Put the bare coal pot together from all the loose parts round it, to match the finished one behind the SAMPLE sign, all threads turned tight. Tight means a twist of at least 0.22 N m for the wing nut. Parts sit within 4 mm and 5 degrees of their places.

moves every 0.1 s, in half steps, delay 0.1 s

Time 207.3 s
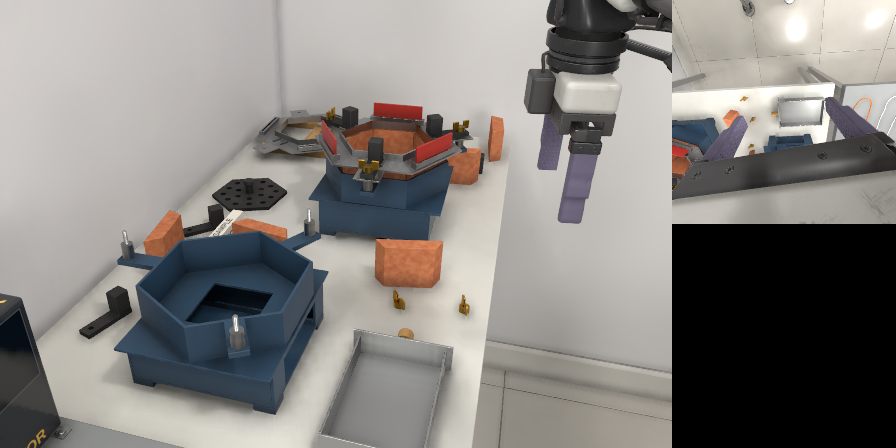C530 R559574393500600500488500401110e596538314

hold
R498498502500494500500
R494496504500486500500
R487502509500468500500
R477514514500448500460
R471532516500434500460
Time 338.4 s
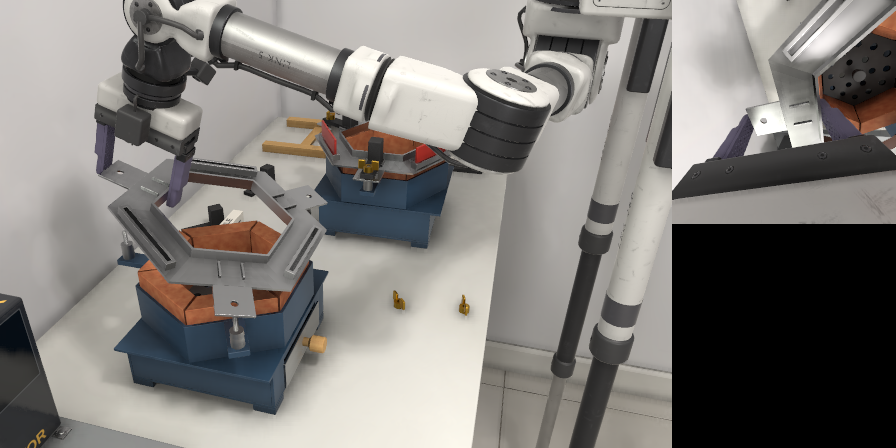C530 R439588427470595512591532473088e541556400

R504494500496500494500
hold
hold
R502496500
hold
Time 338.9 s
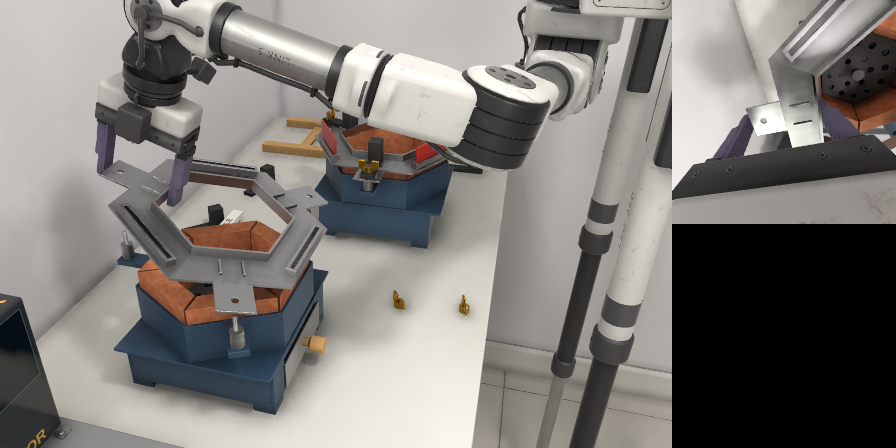C530 R439588427471595510591531472088e541555400

R502498500498500494500
R500498500
R500506500
R502516498
R502532500495500488500
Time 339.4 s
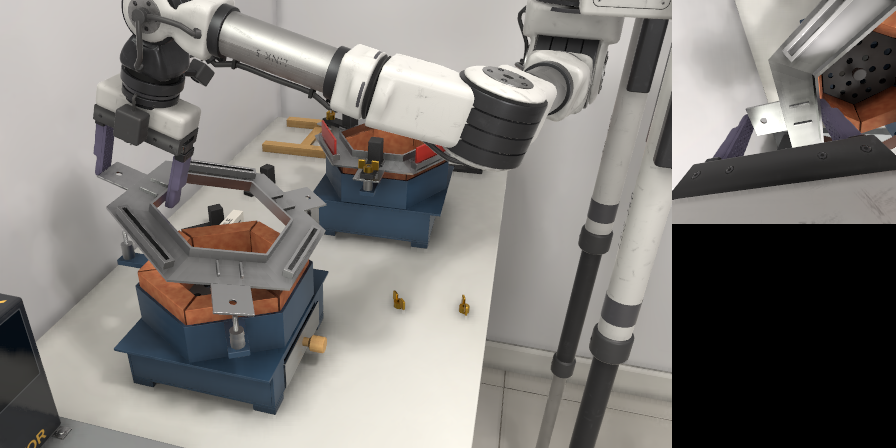C530 R439589427471595510591531472088e541556400

R498548500495500480500
R496556502494500476500
R496552502492500476500
R500532502493500480500
R502510502495500486500
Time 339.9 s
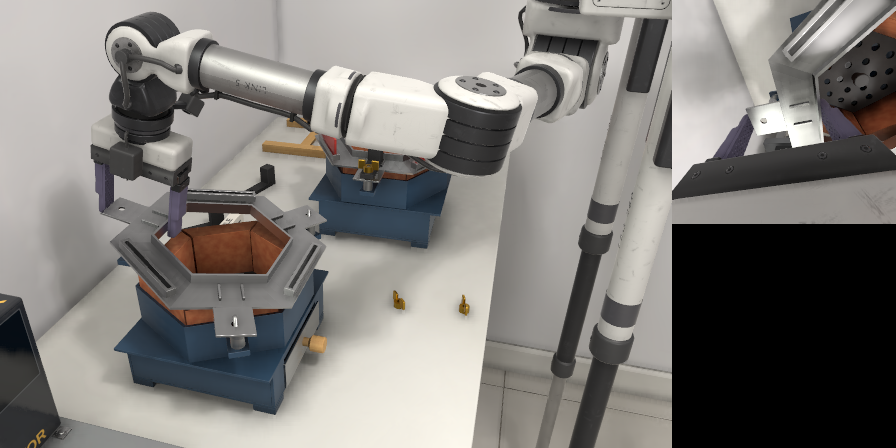C530 R437602427482598507594519471088e535559404

R502498500
hold
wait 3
R504494500
R506494500
hold
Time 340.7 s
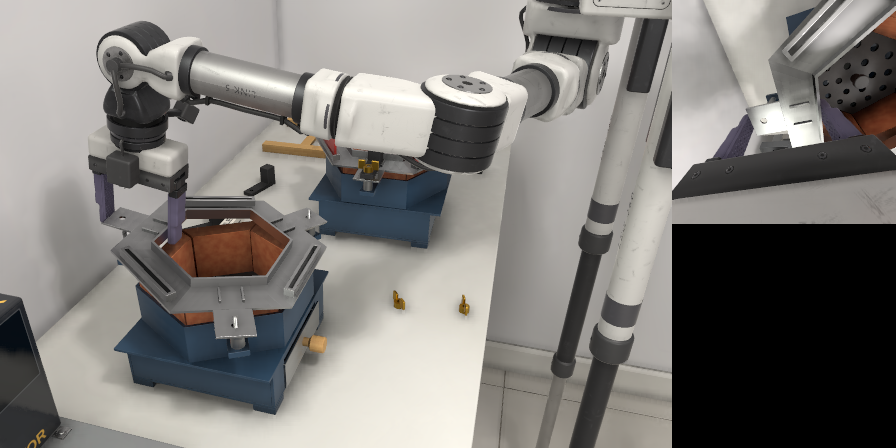C530 R437604427485599505594515471088e533559405

hold
hold
R502498500497500492500
R502502500497500490500
R502506500497500488500
R504506500497500488500
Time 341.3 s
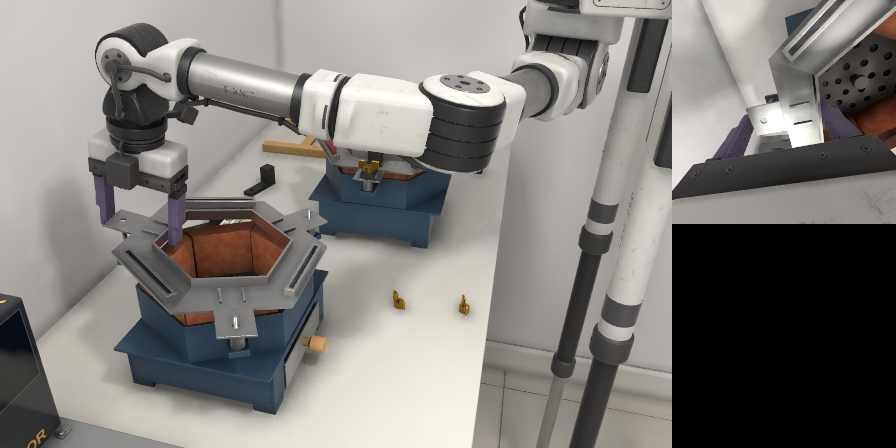C530 R437605427487599505595514471088e533559405

R504506500497500488500
R502506500495500488500
R502506500495500488500
R502506500495500488500
R504506500497500488500
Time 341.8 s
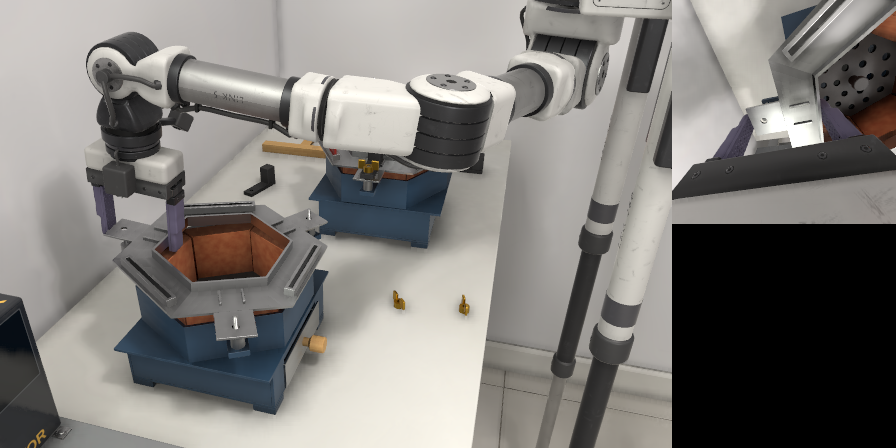C530 R437608427493600503595508471088e530559407

R504506500497500488500
R502506500497500488500
R502504500497500488500
hold
R502500500498500494500
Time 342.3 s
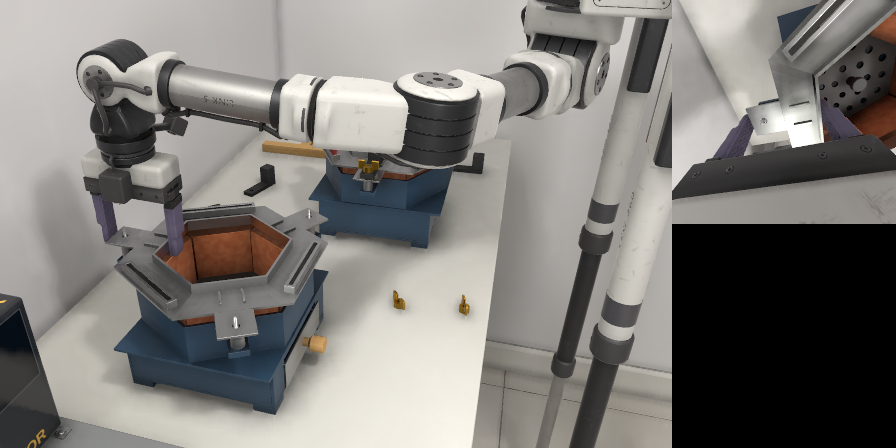C530 R437611427499600502596502470088e527560410

hold
hold
R500496500498500494500
hold
hold
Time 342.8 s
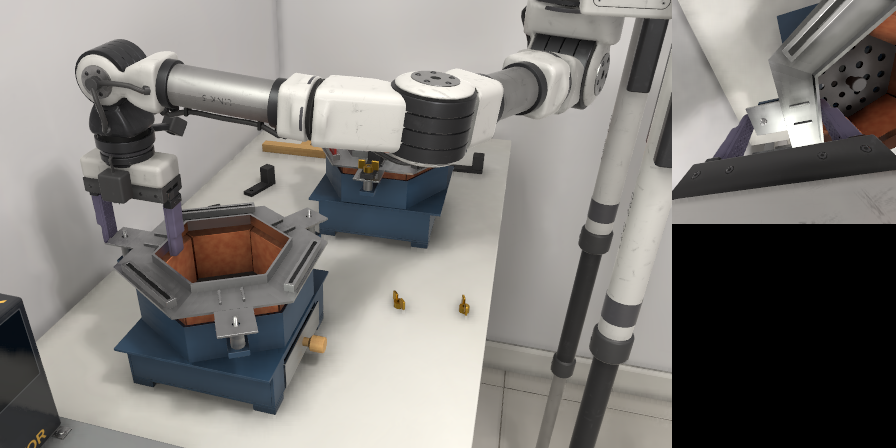C530 R437611427499600501596501471088e526559410

hold
hold
R502500500500500500510
hold
hold
R502502500
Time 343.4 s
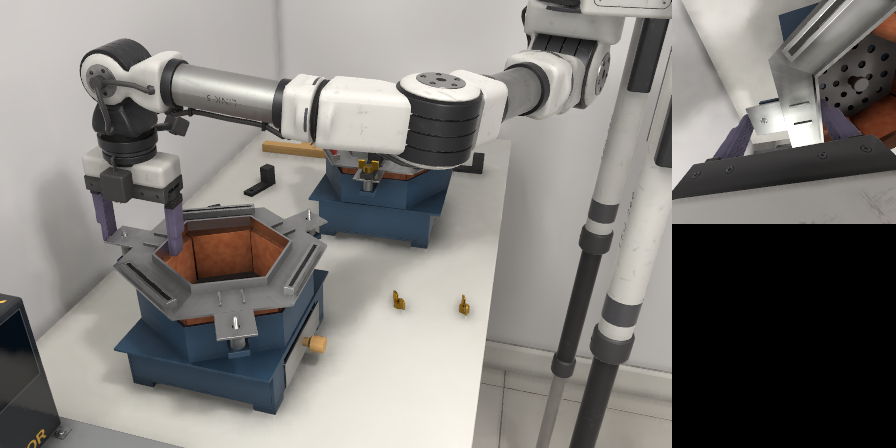C530 R437610427496600501596504471088e527560409

hold
R502502500500500496500
hold
hold
R500492500
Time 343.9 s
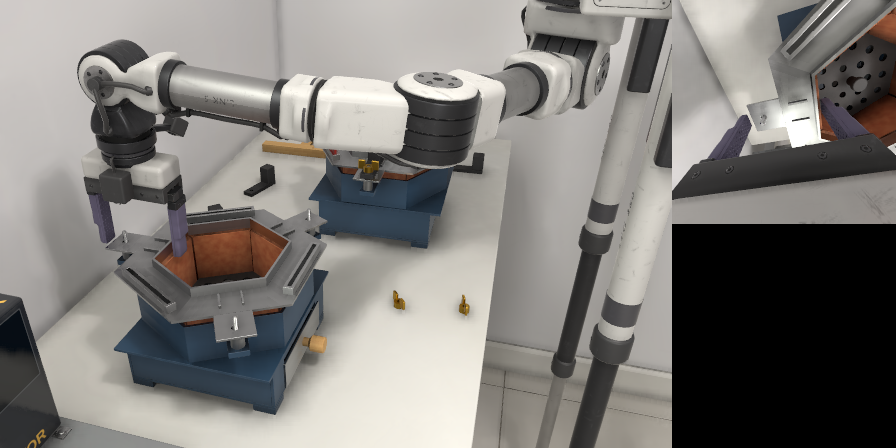C530 R437611427498600501596502471098e527560410

R502474500500500500500
R504450504500500502460
R509426511500498502460
R518420529502494500460
R534436554502486500500
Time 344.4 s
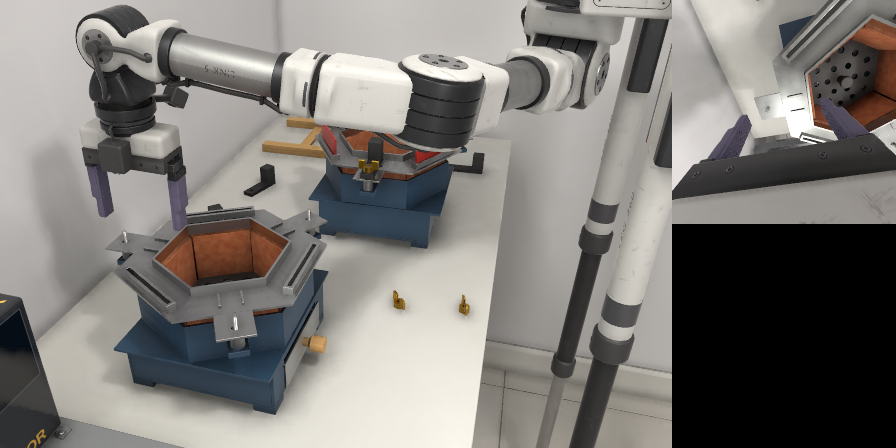C530 R439599429497600501596503472097e527555410

R550462577500480498460
R563486596500476498460
R568498608500474498460
R572504611500472498500
R572504611502472498500
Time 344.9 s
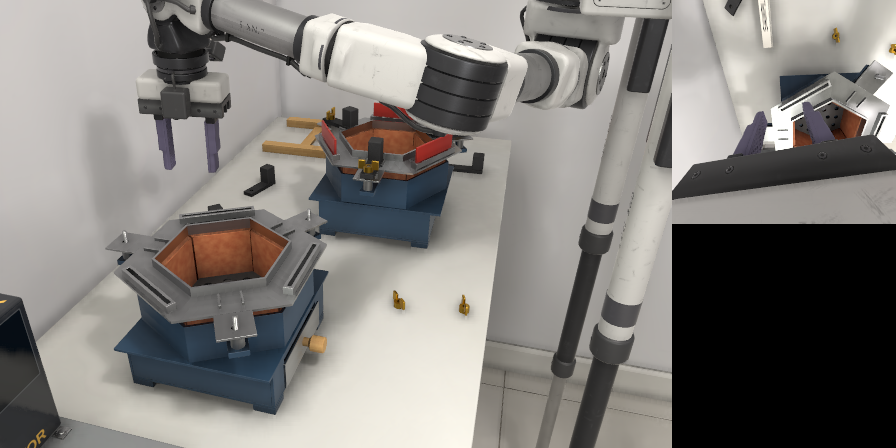C530 R453592451498600500600502491044e532549407

R572506611502472500500
R572506613502472500500
R572506613502472498500
R572504613502470498500
R572504613500470498500e464486535
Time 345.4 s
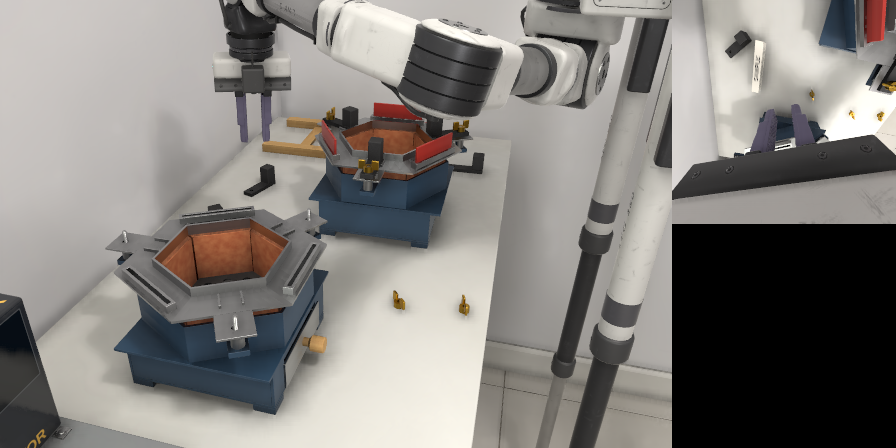C530 R472593480498600500599502517022e530546409

R572504613500472498500
R570506613502472498500
R572504613502472500500
R572504611502472500500
R572504611502472500500
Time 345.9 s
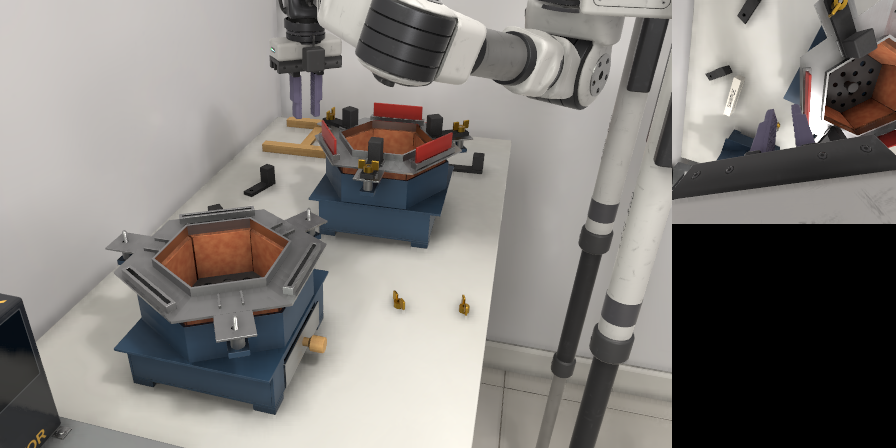C530 R489594506498600499592502539022e520540421

R572504611502472498500
R572504611502472498500e449492596
R572504611502472500500e447508604
R570510611502472500500e454506612
R570520609502474500500
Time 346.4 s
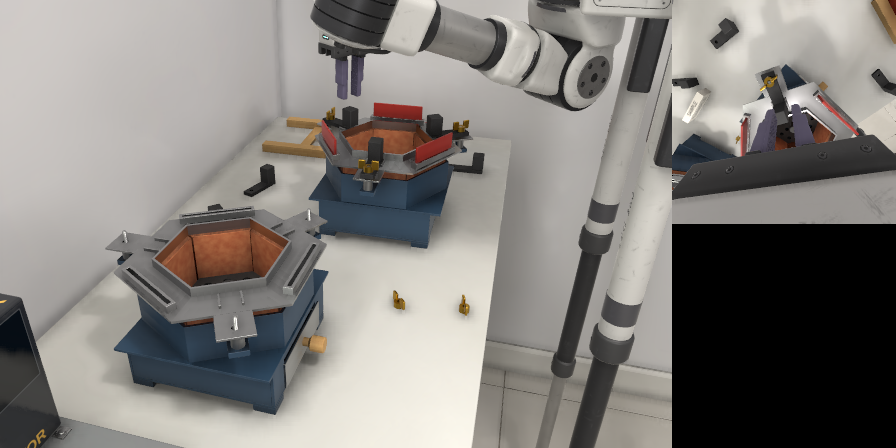C530 R511595538499600499578501563022e507536445

R567532604502474498500
R565546600502474498500
R561556598502474500500
R561562598500476500500
R561564598502476500500
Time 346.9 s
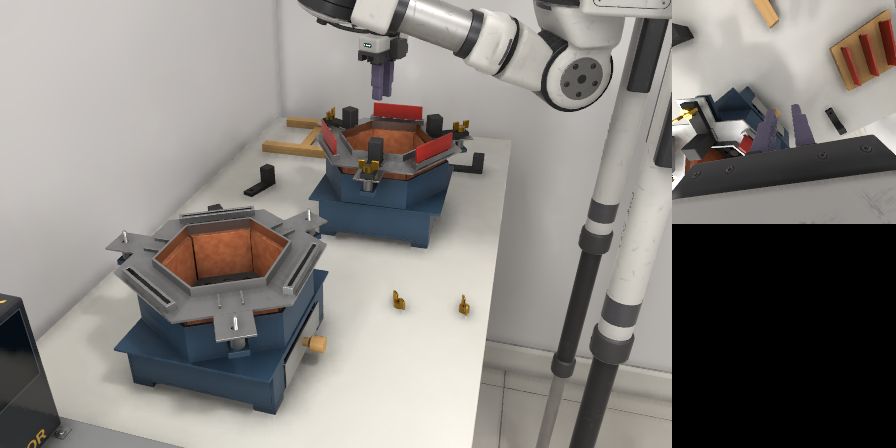C530 R528606564499600499561501580022e501535476

R561566598502476500500
R561566596502476500500e514540617
R561566596502476500500
R559564594502476500500
R556562588502476500500
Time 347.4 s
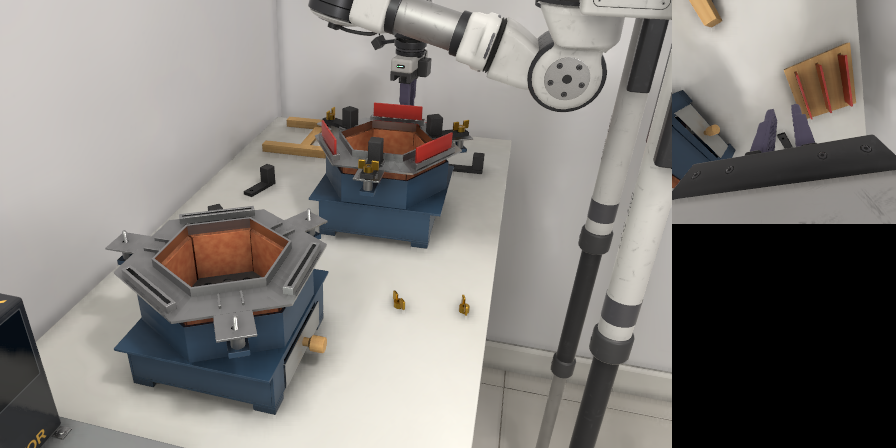C530 R545624589500600499542501591022e504543508

R545556573502480500500
R530544550502488500500
R514528529502494500500
R505512512
hold
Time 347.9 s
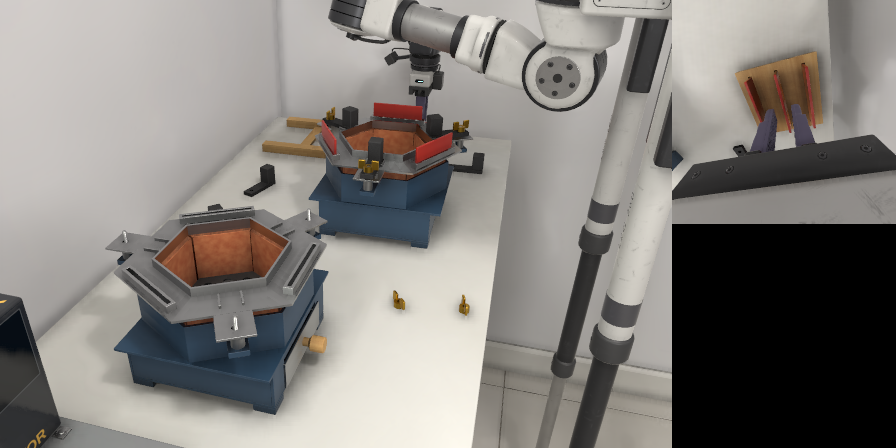C530 R554635603500600499530500595022e512552527

hold
R500500500
hold
hold
R498500500
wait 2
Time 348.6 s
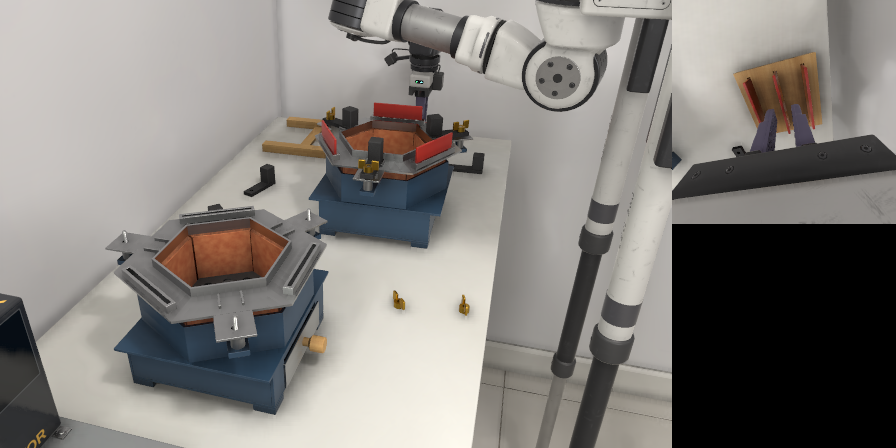C530 R553635603500600500531500595022e512552527

hold
R500510498
R500518498
R500528498
R500530500
R500526500
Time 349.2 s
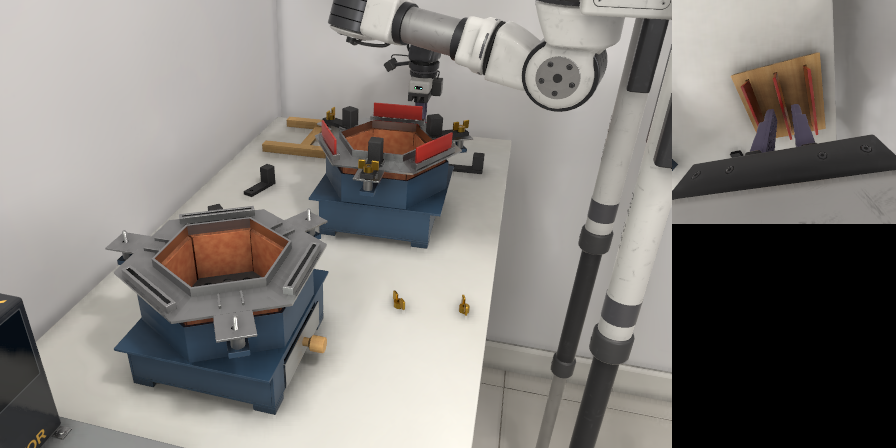C530 R553639603500600500530500595022e512554527

R500518500
hold
hold
R500500500
R500500500498500500478
hold
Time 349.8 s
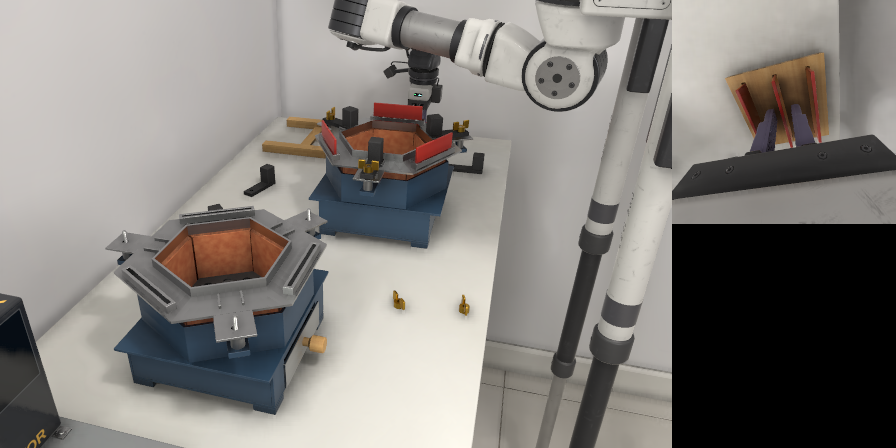C530 R553642603500600500530500595022e512556528

R500500500500500500500
hold
hold
hold
hold
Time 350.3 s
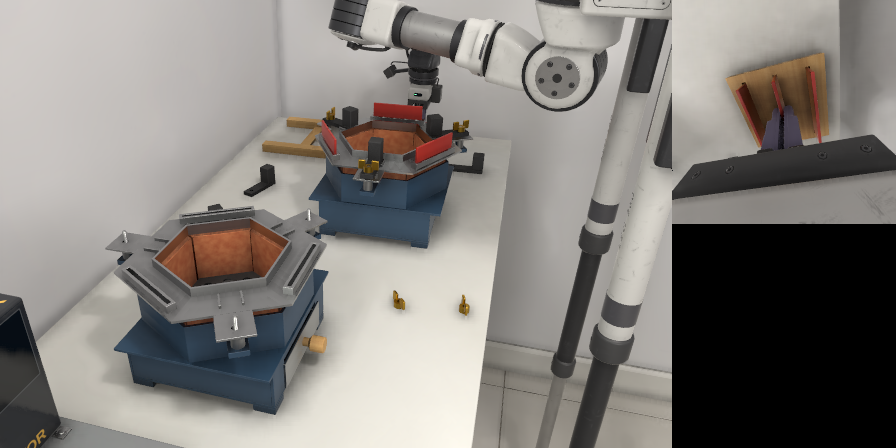C530 R553642603500600499530500595003e512556528

hold
R502488500
R500474498
R498462496
R495454490500498500500
R484436471500496500500
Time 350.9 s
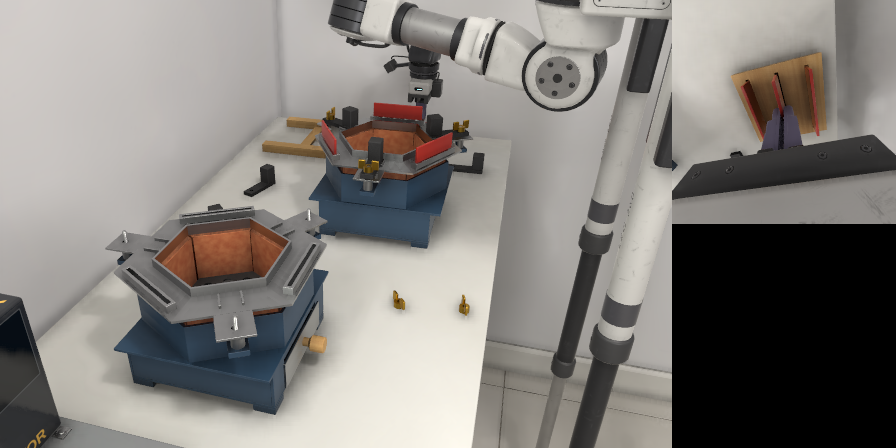C530 R553638603500600500530500595003e511553527

R470422448500496498500
R457420425502494498500
R447426407500492498500
R441430400500490498500
R441434396500490498500
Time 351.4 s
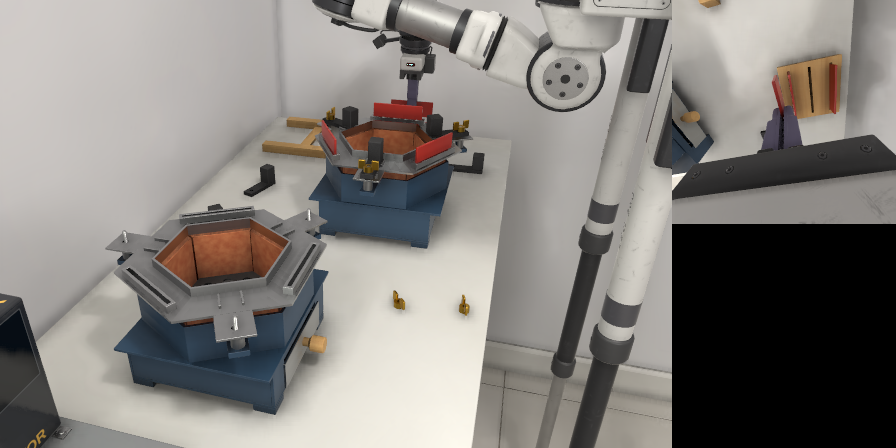C530 R545619588501600501526499597003e505541508

R440436394502490498500e480484365
R440436394502490498500e482512361
R438436394500490498500e494508362
R438436394500490498500
R438442392500490498500
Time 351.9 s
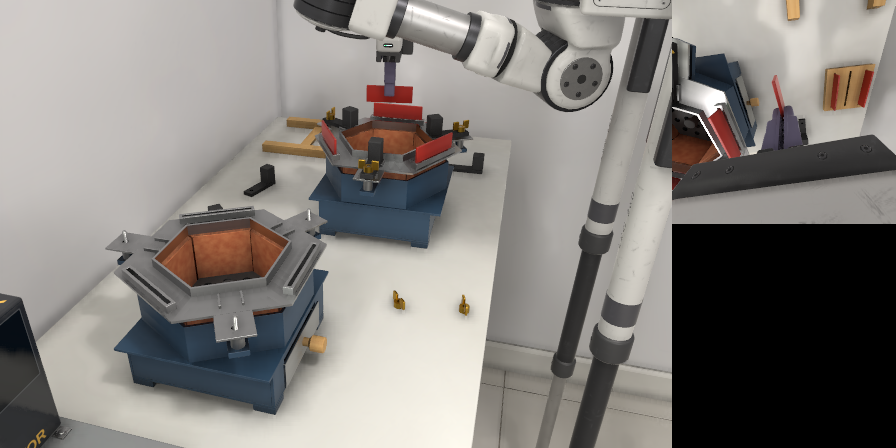C530 R529602561502600503517496599003e500537473

R436454388502488498500
R432468385502488498500
R432482383502488498500e545524377
R432494383502490498500
R429500381502490498500
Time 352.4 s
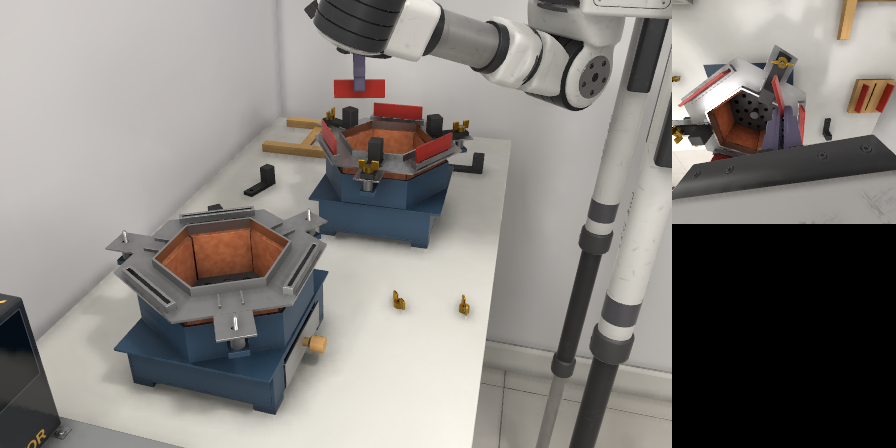C530 R512591532503600506507494600003e509538439

R429502381502488498500e567516401
R429504379502488498500e570512413
R429504381500488500500e565518425
R429504381502488500500
R431506381502488500500
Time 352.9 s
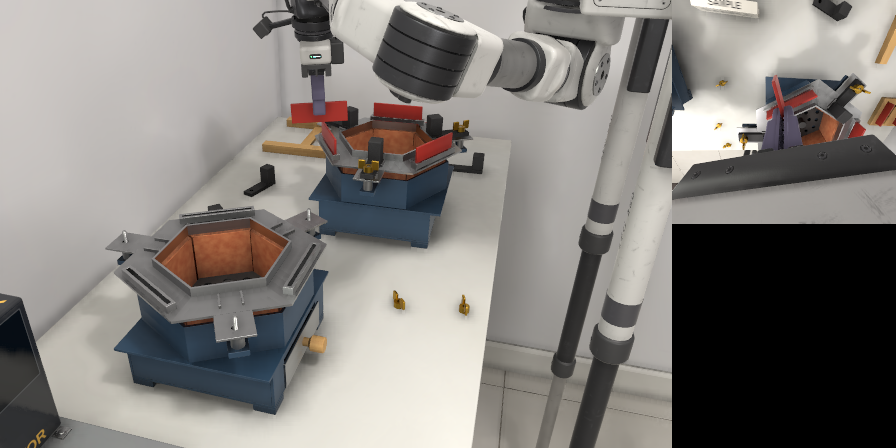C530 R493592501504600508496492600003e526544414

R431506381502488500500
R431504381502488500500
R431504381502488500500
R432504383502490500500
R432508387502490500500
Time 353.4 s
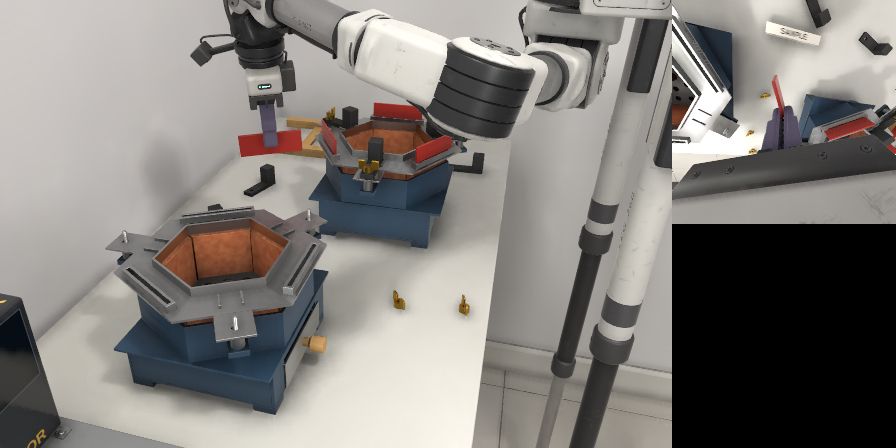C530 R475593470504599512486489598003e538549403

R439516398500490500500
R450524413500490500500
R466530442
R480530471
R491518493
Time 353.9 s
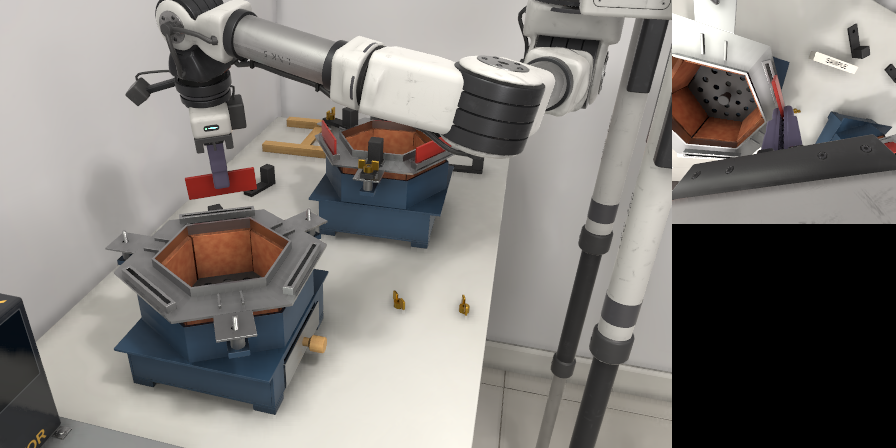C530 R461598446504599513478488597003e540553401

R498506498500498500500
R500500500
hold
hold
R498504502
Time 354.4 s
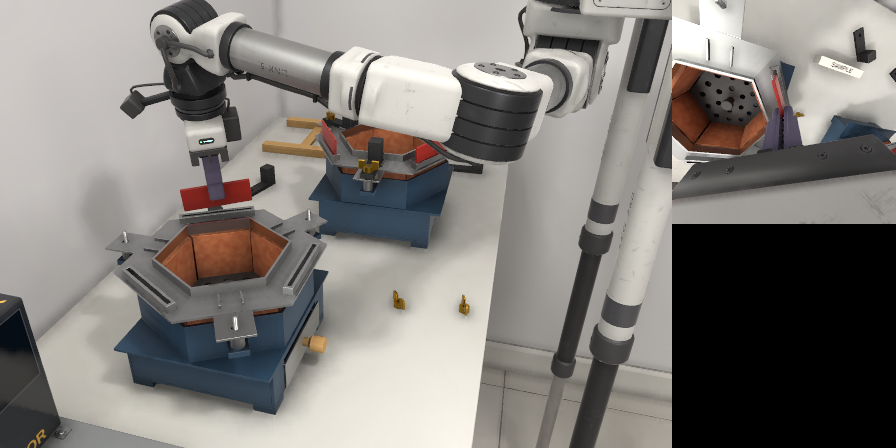C530 R460601445504599513477488597003e540555401

R498508502
R498510500
R500508500
R502506498
hold
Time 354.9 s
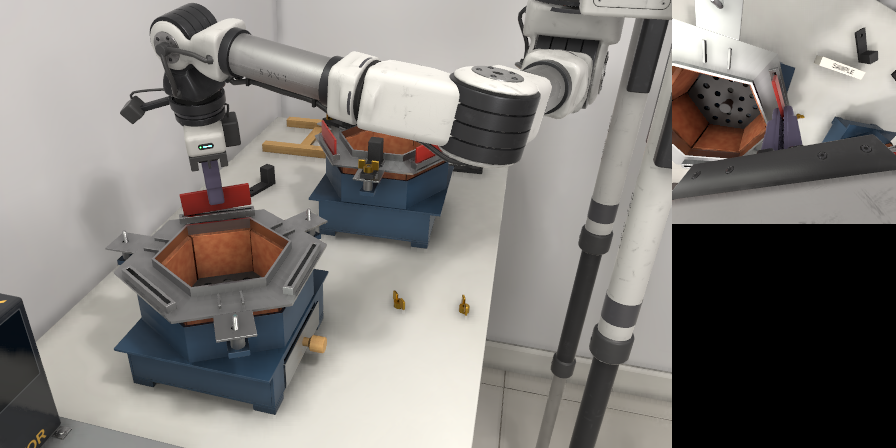C530 R460603445503599513477488597003e539555401

R502504496498500498500
R500502496496500498500
R496502498490500499500
R494502498486500497500
R494504500484500499500
